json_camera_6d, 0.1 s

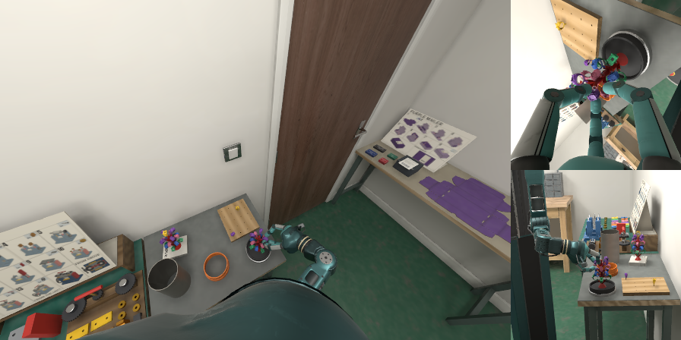R 53 292 730, -73 26 63, 6 95 -32, 20, tips 0 -16 152, 19 11 152, -15 9 153. Base. Head 20 47. Camera 880, 0 -68 -73
{"arm": {"position": [0.053, 0.292, 0.730], "rotation": [0.680, 0.193, 0.707, 0.064, 0.945, -0.320], "gripper": 0.020, "thumb": [0.000, -0.016, 0.152], "index": [0.019, 0.011, 0.152], "middle": [-0.015, 0.009, 0.153]}, "base": [0.000, 0.000, 0.000], "head": [0.348, 0.819]}

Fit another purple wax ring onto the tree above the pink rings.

{"arm": {"position": [0.053, 0.292, 0.730], "rotation": [0.680, 0.193, 0.707, 0.064, 0.945, -0.320], "gripper": 0.026, "thumb": [0.000, -0.020, 0.152], "index": [0.021, 0.012, 0.152], "middle": [-0.019, 0.011, 0.153]}, "base": [0.000, 0.000, 0.000], "head": [0.350, 0.820]}
